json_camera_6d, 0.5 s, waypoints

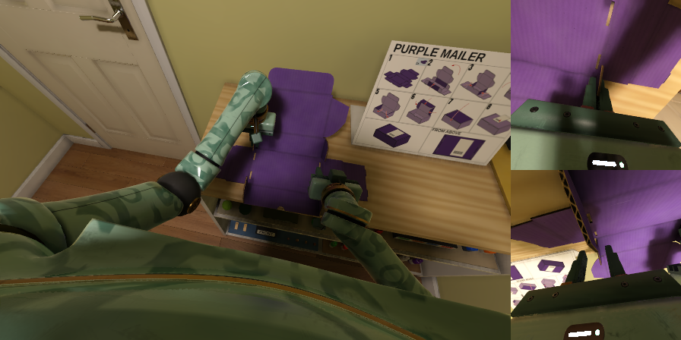R 201 8 574, 14 -41 90, -98 -16 8, 34. L -1 -89 654, 1 47 88, -98 -15 9, 2. Base. Camera 570, 0 -48 -88
{"right": {"position": [0.201, 0.008, 0.574], "rotation": [-0.108, 0.900, 0.421, -0.984, -0.156, 0.082], "gripper": 0.034}, "left": {"position": [-0.001, -0.089, 0.654], "rotation": [-0.173, 0.868, -0.465, -0.985, -0.149, 0.087], "gripper": 0.002}, "base": [0.000, 0.000, 0.000]}

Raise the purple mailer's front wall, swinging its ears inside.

{"right": {"position": [0.187, 0.089, 0.557], "rotation": [-0.043, 0.679, 0.733, -0.983, -0.160, 0.091], "gripper": 0.034}, "left": {"position": [0.000, -0.089, 0.654], "rotation": [-0.171, 0.872, -0.459, -0.985, -0.146, 0.088], "gripper": 0.000}, "base": [0.000, 0.000, 0.000]}
